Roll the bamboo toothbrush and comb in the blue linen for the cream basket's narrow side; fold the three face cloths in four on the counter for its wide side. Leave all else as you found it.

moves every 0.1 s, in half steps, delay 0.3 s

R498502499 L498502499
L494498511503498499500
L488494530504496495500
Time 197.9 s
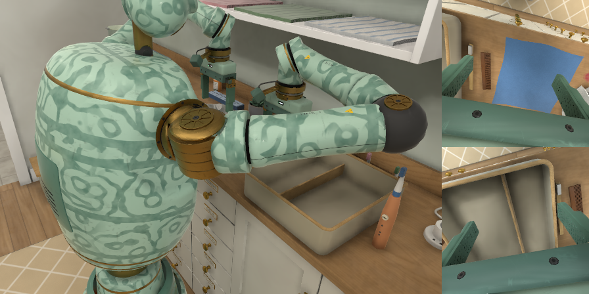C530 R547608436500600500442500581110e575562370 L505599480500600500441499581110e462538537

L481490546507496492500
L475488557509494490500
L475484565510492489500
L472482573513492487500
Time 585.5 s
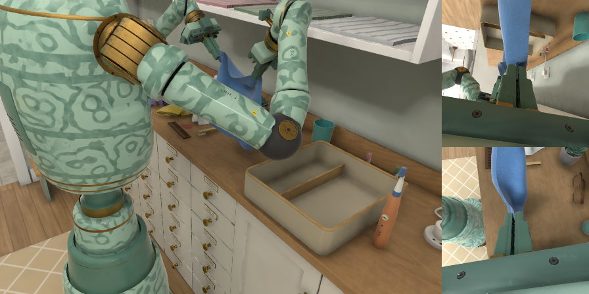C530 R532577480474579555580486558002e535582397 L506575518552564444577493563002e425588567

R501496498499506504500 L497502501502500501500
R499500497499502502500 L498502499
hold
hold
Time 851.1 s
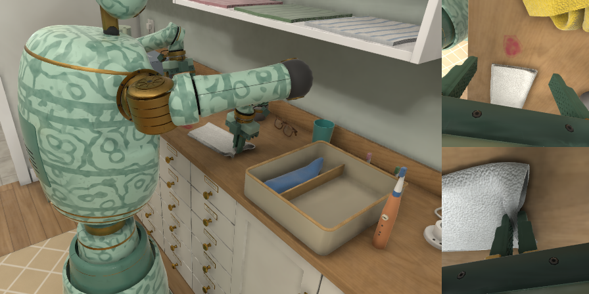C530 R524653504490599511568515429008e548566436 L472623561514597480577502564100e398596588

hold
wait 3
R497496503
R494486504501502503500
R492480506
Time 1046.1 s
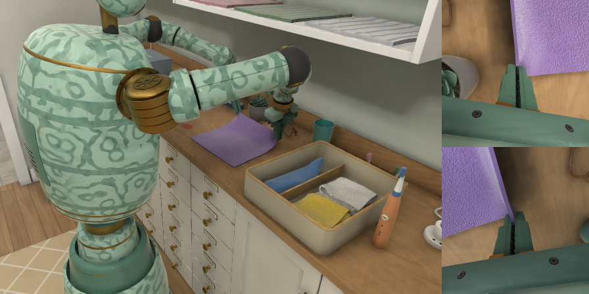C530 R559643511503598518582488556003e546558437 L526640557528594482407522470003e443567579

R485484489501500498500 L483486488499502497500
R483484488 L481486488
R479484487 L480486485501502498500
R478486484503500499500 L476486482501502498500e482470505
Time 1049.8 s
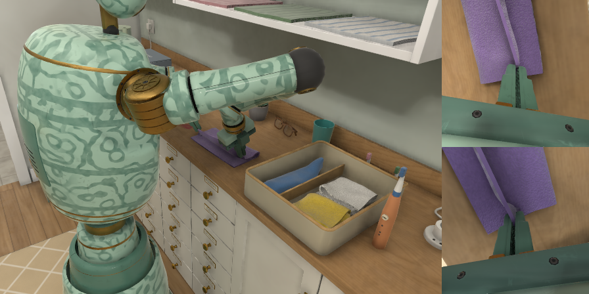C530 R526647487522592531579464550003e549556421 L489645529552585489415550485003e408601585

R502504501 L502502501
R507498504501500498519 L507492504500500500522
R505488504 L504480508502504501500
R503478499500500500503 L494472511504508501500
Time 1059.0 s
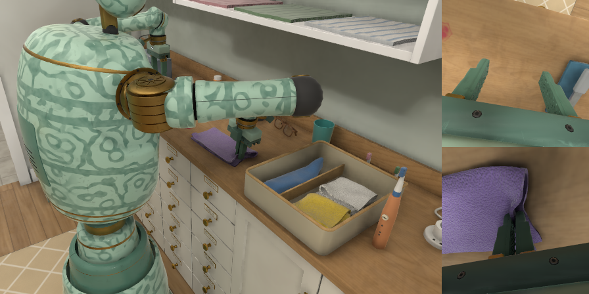C530 R525652492491599512561515422004e551571422 L446615588500600500442500582070e376573586

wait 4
R504504495500500500510
R509502490500498500522
R510498489
R508494488500500500512
R508494488501500503500
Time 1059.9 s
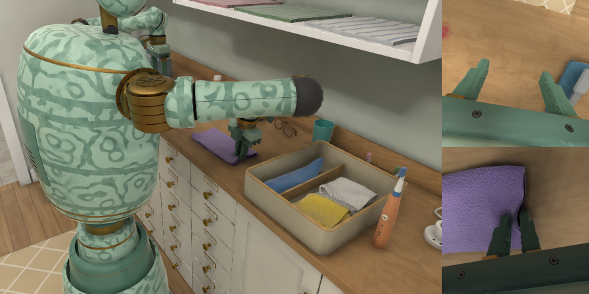C530 R526652491491599512561515422025e551571422 L446615588500600500442500582070e376573586

R507496490503500503500
R504502495
R501506498
hold
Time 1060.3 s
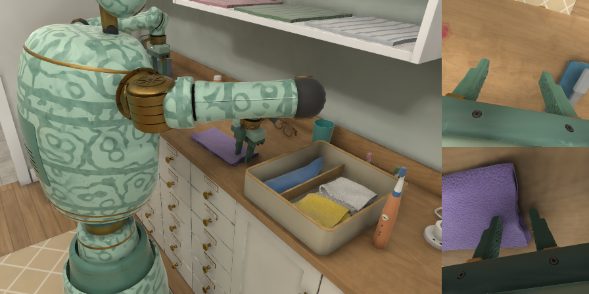C530 R528651489490599512561516423038e551570418 L446615588500600500442500582070e376573586

hold
hold
R498498506503500503500
R496498511507500504500
R494500511
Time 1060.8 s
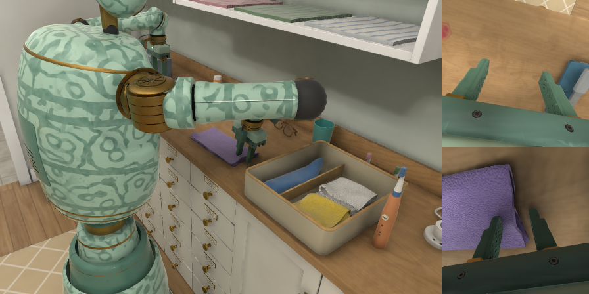C530 R528651489489599513561517423038e551570417 L446615588500600500442500582070e376573586

R495504509
hold
R497504501
hold
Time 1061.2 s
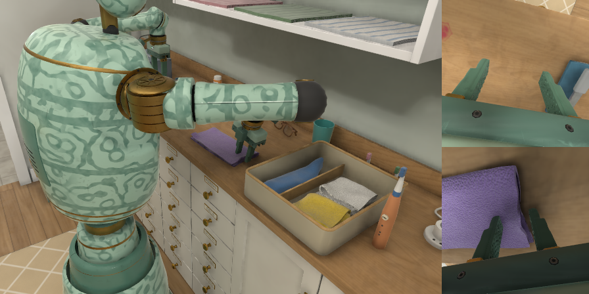C530 R527650491487598516561520423038e551571417 L446615588500600500442500582070e376573586

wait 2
R500506500
R500510500
R500510500
R500508500
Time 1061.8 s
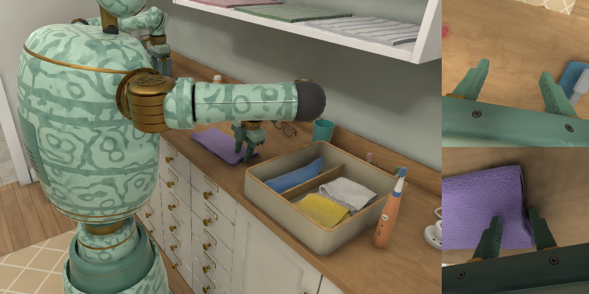C530 R527651491487598516561520423038e551572417 L446615588500600500442500582070e376573586

R500508500
hold
R500502500
hold
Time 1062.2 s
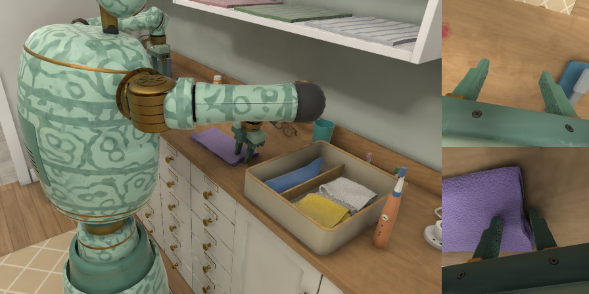C530 R527652491487598516561520423038e551572418 L446615588500600500442500582070e376573586

hold
hold
hold
hold
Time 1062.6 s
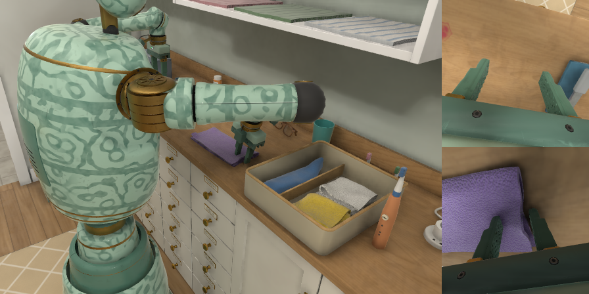C530 R527652491487598516561520423038e551572418 L446615588500600500442500582070e376573586

R498502499500500500495
R498504499
R497504501502500501493
R497504503
R495504503500500500496
R494504504
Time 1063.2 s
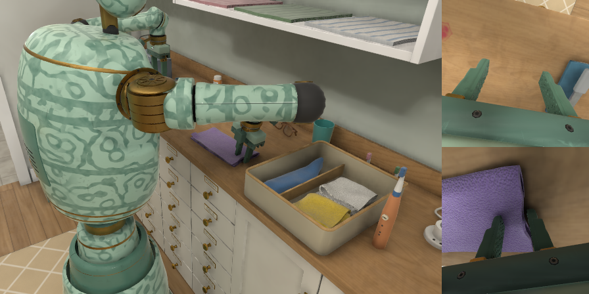C530 R527653491487598516561521423026e551573418 L446615588500600500442500582070e376573586

R496504505500500500494
R497504503501500503500
R497504503503500503500
hold
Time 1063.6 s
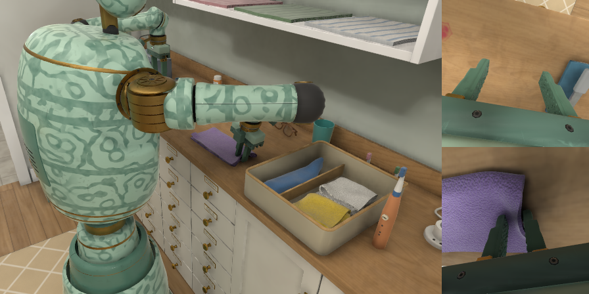C530 R526653492487598517561521423016e551573419 L446615588500600500442500582070e376573586

hold
R497504501500500500496
hold
R497506501500500500497
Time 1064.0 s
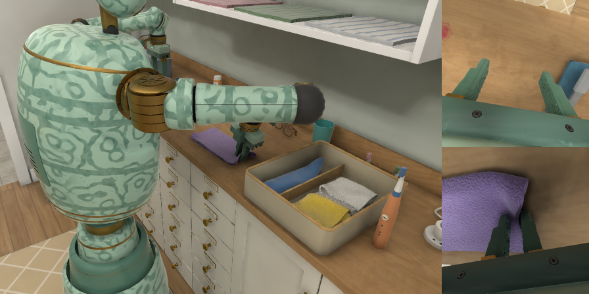C530 R526653493486597518560523424016e551573418 L446615588500600500442500582070e376573586

R495504503
R494504504500500500497
hold
R497506503
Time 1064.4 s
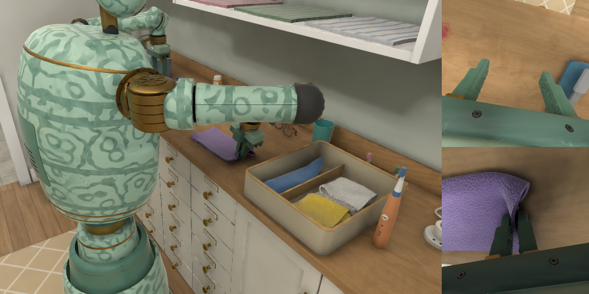C530 R525653493486597518561523424009e551574419 L446615588500600500442500582070e376573586

R497504503
R497504503
R497506501500500500490
hold
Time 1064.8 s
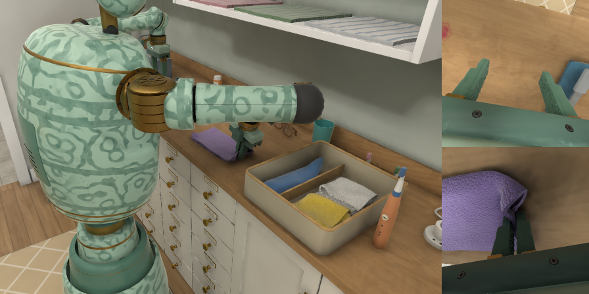C530 R525653494486597518561523424006e551574419 L446615588500600500442500582070e376573586

hold
hold
hold
hold
hold
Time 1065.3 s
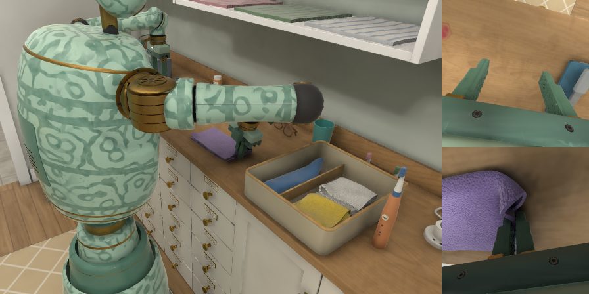C530 R525653494486597518561523424005e551574420 L446615588500600500442500582070e376573586

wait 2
R497502501496500499500
R497494503
R496488505497500497500
R494482504497500497500
R494478504495500496500
R494478506495500496500
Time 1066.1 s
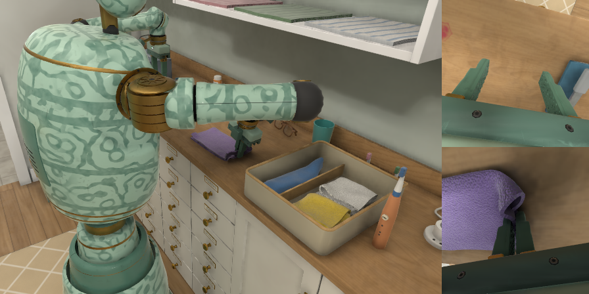C530 R524651495486598517561521423004e551573421 L446615588500600500442500582070e376573586

R493480508495500496500
R493482508495500496500
R494486506495500496500
R494490504
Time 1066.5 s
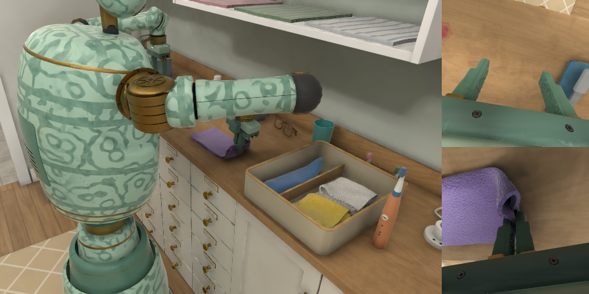C530 R523646497490599513561517423004e550568425 L446615588500600500442500582070e376573586

R497494503
hold
hold
hold
